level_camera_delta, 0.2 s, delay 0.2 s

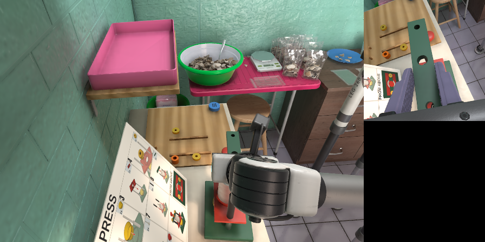R 99 421 346, 6 67 74, 100 2 -9, 29. Base. Camera 678, -3 65 76, 100 5 0

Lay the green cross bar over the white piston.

R501520500500499499490 B500500500
